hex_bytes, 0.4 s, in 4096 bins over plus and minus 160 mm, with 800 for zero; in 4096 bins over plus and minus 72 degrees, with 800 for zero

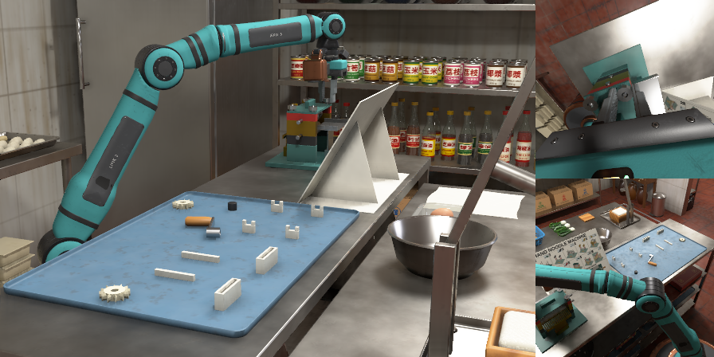R 188 307 2235, 0 100 0, 89 0 -46, 26. Base. Camera 495, 0 25 97, 100 0 0

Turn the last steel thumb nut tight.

8077F78017FE7FD95EA11800800800
